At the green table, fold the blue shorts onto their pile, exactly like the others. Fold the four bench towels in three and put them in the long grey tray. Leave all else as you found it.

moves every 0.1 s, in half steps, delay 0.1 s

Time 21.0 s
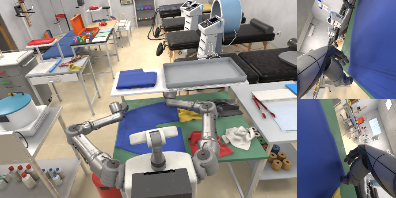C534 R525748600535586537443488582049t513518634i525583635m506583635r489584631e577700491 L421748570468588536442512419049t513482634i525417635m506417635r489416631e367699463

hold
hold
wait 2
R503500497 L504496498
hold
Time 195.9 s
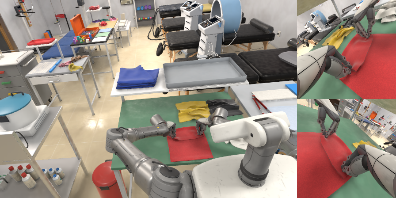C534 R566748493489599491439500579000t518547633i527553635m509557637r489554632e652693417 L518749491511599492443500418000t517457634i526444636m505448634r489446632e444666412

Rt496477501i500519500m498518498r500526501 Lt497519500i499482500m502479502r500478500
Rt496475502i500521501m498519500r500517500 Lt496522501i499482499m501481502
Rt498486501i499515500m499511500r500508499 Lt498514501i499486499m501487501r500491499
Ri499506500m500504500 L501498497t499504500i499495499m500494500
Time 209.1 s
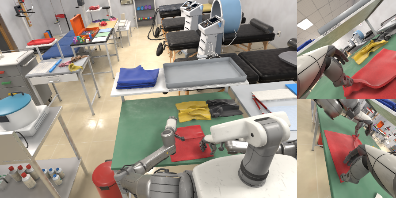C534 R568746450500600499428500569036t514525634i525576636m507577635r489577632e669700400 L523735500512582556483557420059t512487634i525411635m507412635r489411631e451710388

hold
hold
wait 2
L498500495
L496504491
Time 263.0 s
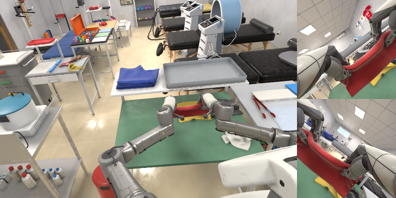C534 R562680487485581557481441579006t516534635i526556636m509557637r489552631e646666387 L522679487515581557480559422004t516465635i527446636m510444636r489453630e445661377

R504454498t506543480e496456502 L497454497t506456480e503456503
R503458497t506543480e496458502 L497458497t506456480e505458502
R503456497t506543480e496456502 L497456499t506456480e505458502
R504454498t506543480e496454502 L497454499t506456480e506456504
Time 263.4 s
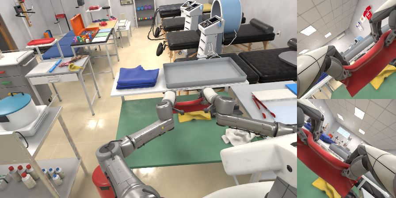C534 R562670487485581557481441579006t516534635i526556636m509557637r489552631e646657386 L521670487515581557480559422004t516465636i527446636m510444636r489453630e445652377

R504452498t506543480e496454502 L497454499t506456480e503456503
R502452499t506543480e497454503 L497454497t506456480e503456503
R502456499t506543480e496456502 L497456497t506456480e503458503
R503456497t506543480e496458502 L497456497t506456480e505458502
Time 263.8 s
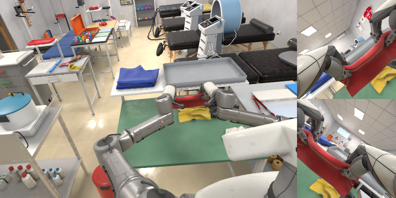C534 R562661487485581557481441579006t516534635i526556636m509557637r489552631e646648387 L521660487515581557480559422004t516465636i527446636m510444636r489453630e445642377

R503454497t506543480e496456502 L497456499t506456480i492523489m496515493e506456504
R504454498t506543480e496456502 L499456498t506456480e506456504
R504454498t506543480e496456502 L498454496t506456480e505456502
R504454498t506543480e496454502 L497454497t506456480e505456502
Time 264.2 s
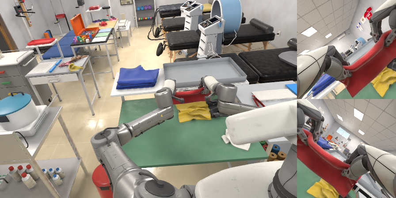C534 R563652487485581557481441579006t516534635i526556636m509557637r489552631e646638386 L522651487515581557480559422005t516466636i526446636m509444637r489453630e445633377

R501452497t506543480e496452502 L497454497t506456480e505454502
R503452497t506543480e497452503 L497452499t506456480e506454504
R504454498t506543480e496456502 L497454499t506456480e506456504
R504458498t506543480e496458502 L497460497t506456480e505460502
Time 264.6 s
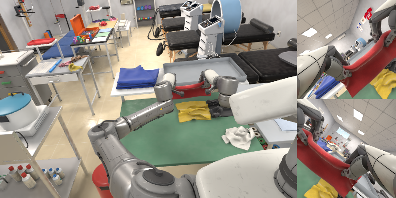C534 R562642487485581557481441579006t516534635i526556636m509557637r489552631e646629386 L521642487515581557480559422005t516466636i526446636m509444637r489453630e445623377

R502466499t506543480e496462500 L497468497t506456480e505464502
R501476497t506543480e496472500 L497476497t506456480e507474501
R503486497t506543480e496484502 L497486499t506456480e505486502
Rt506543480 Lt506456480
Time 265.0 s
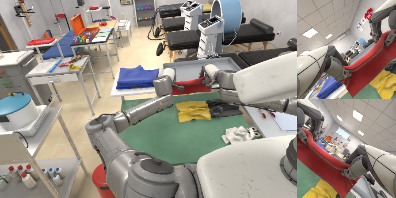C534 R562636487486581557481441579006t516534635i526556636m509557637r489552631e646623386 L521636487515581557480559422005t516466636i526446636m509444637r489453630e445618377

Rt506543480 Lt506456480
Rt506543480 Lt506456480
Rt506543480 L497496497t506456480
Rt506543480 Lt506456480
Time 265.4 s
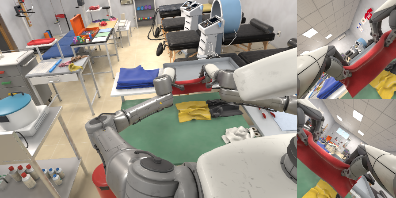C534 R563636487486581557481441579006t516534635i526556636m509557637r489552631e646623386 L522636487515581557480559422005t516466636i526446636m509444637r489453630e445618377

Rt506543480 Lt506456480
Rt506543480 Lt506456480 B503500500
Rt506543480 Lt506456480 B508499500
Rt506543480 Lt506456480 B513498500
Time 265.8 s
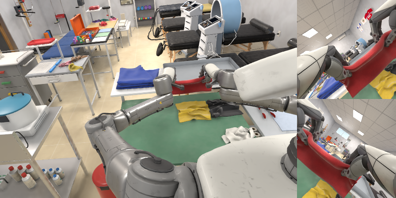C534 R563635488486581557481441578006t516534635i526556636m509557637r489552631e646623388 L522635488515581557480559422005t516466636i526446636m509444637r489453630e445618379

Rt506543480 Lt506456480 B518498500
Rt506543480 Lt506456480 B523498500
R503498501t506543480 Lt506456480 B528497500
Rt506543480 Lt506456480 B532496500
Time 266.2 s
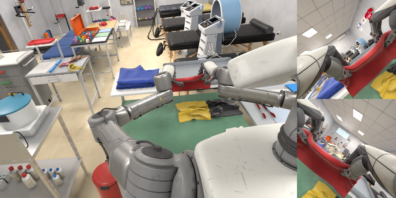C534 R563636498486581557481441579006t516534635i526556636m509557637r489552631e646623397 L522636498515581557480559422005t516466636i526446636m509444637r489453630e446618388

Rt506543480 Lt506456480 B536496500
Rt506543480 Lt506456480 B539496499
Rt506543480 Lt506456480 B542495499
Rt506543480 Lt506456480 B545495500
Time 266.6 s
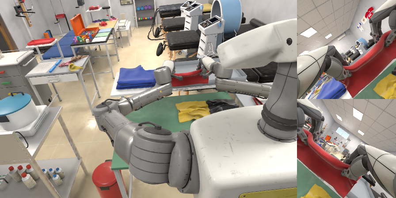C534 R565636514486581557481441579006t516534635i526556636m509557637r489552631e648623413 L524635514515581557480559422005t516466636i526446636m509444637r489453630e447618405

Rt506543480 Lt506456480 B547495500
Rt506543480 Lt506456480 B549495500
Rt506543480 Lt506456480 B550495500
Rt506543480 Lt506456480 B550495500
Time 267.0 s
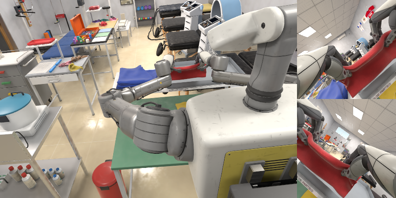C534 R566636535486581557481441579006t516534635i526556636m509557637r489552631e649623434 L525636535515581557480559422005t516466636i526446636m509444637r489453630e448618425

Rt506543480 Lt506456480 B550494499
Rt506543480 Lt506456480 B550494499
Rt506543480 Lt506456480 B549495500
Rt506543480 Lt506456480 B546495500
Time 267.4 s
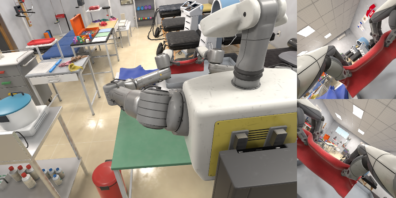C534 R568636556486581557481441579006t516534635i526556636m509557637r489552631e651623455 L527635557515581557480559422005t516466636i526446636m509444637r489453630e449618447

Rt506543480 Lt506456480 B544495500
Rt506543480 Lt506456480 B542496500
Rt506543480 Lt506456480 B540496500
Rt506543480 Lt506456480 B536496500
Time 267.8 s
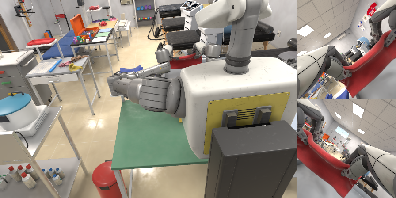C534 R569636574486581557481441579006t516534635i526556636m509557637r489552631e652623473 L528635575515581557480559422005t516466636i526446636m509444637r489453630e451618465

Rt506543480 Lt506456480 B532496500
Rt506543480 Lt506456480 B527497499
Rt506543480 Lt506456480 B523498499
Rt506543480 Lt506456480 B518498500
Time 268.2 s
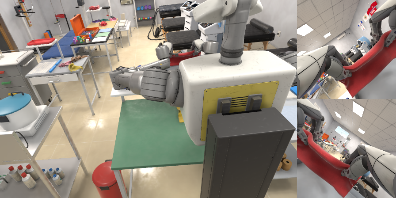C534 R570636587486581557481441579006t516534635i526556636m509557637r489552631e653623485 L529636587515581557480559422005t516466636i526446636m509444637r489453630e451618477

Rt506543480 Lt506456480 B513498500
Rt506543480 Lt506456480 B508499500
Rt506543480 Lt506456480
Rt506543480 Lt506456480
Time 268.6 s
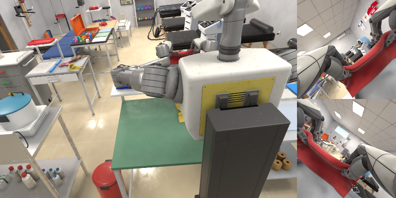C534 R570636591486581557481441579006t516534635i526556636m509557637r489552631e653623489 L529636591515581557480559422005t516466636i526446636m509444637r489453630e452618481

Rt506543480 Lt506456480
Rt506543480 Lt506456480
Rt506543480 Lt506456480
Rt506543480 Lt506456480
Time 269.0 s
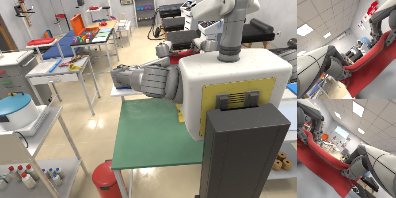C534 R570636590486581557481441579006t516534635i526556636m509557637r489552631e653623489 L529635590515581557480559422005t516466636i526446636m509444637r489453630e452618481

Rt506543480 Lt506456480
Rt506543480 Lt506456480
Rt506543480 Lt506456480
Rt506543480 Lt506456480
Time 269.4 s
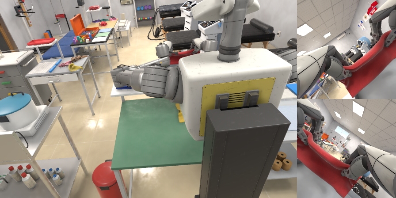C534 R570636590486581557481441579006t516534635i526556636m509557637r489552631e653623489 L529635591515581557480559422005t516466636i526446636m509444637r489453630e452618481

R501498497500500500500t506543480 L501498497500500500500t506456480
R499500507t506543480 L499500507t506456480
R499502522497500499500t506543480 L496504521498498501500t506456480
R499508542t506543480 L496510539496496502500t506456480
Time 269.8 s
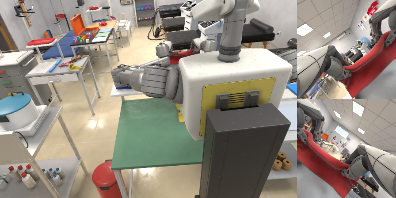C534 R570636592486581556481442579006t516534635i526556636m509557637r489552631e651623490 L529636593515581556480558421005t516466636i526446636m509444637r489453630e453617482

R499514557495500498500t506543480 L496516554495496502500t506456480
R499520562492500497500t506543480 L496518559495496502500t506456480
R500520559494500496500t506543480 L497522556493496503500t506455480
R500524555495500498500t506544480 L497526552495496502500t506455480
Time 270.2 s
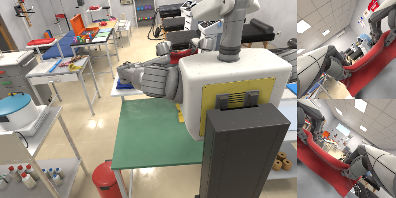C534 R569641605487584552480446582006t516534636i526555636m509557637r489552631e643620494 L528641605512584553481554418005t516466636i526446636m509444637r489453630e462615487

R500528550t506544480e444488521 L497530547496496502500t506455480
R501534546497502499500t506544480 L498534545496496502500t506455479
R502538539497502497500t506544480 L498538540496496502500t506455479
R501538528497502497500t506544480 L499538527496498502500t506455479
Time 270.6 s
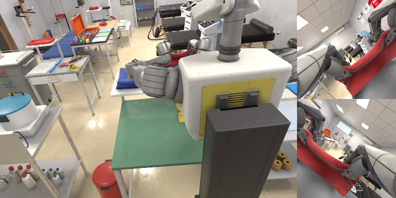C534 R569649616488586549480449584006t516534636i526555636m509557637r489552631e632619497 L528649615511586550483551416005t516466636i526446636m509444637r489453630e474616491

R501534513495502498500t506544480 L499534512496498502500t506455479
R503528501495502498500t506544480 L498528501496498502500t506455479
R503524497495500498500t506544480 L498526496495498502500t506455479e529496507
R503520497495500498500t506544480 L500520496495498502500t506455479
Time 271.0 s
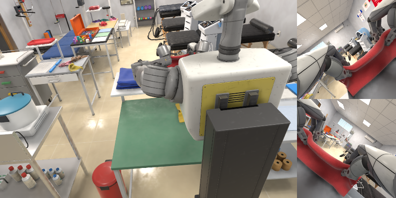C534 R568656618489588546481453586006t516534636i526555636m509557637r489552631e627620497 L528656617509588547483548414005t516466636i526446636m509444637r489453630e479617492

R503514497t506544480 L498514496496500502500t506455479
R503508497497500499500t506544480 L498508496496500502500t506455479
Rt506544480 Lt506455479
Rt506544480 Lt506455479
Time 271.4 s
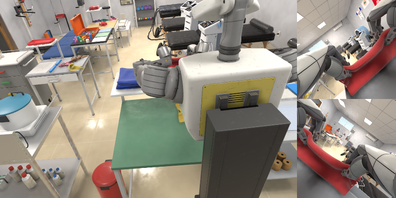C534 R569658618489589544481454587006t516534636i526555636m509557637r489552631e626620497 L528658618509589545483546413005t516466636i526446636m509444637r489453630e481616493

Rt506544480 Lt506455479
Rt506544480 Lt506455479
Rt506544480 Lt506455479
Rt506544480 Lt506455479
R501500493t506544480 L497500493t506455479
R501504488499500498500t506544480 L499502487t506455479
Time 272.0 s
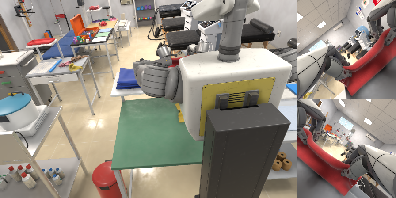C534 R569658618489589544481454587006t516534636i526555636m509557637r489552631e626620497 L528659617509589545483545413005t516466636i526446636m509444637r489453630e481616492

R503508483t506544480 L498506481498498501500t506455479
R503512477497502499500t506544480 L498512477t506455479
R503516472t506544480 L499516474498498501500t506455479
R503516472497502497500t506544480 L499518472496498502500t506455479
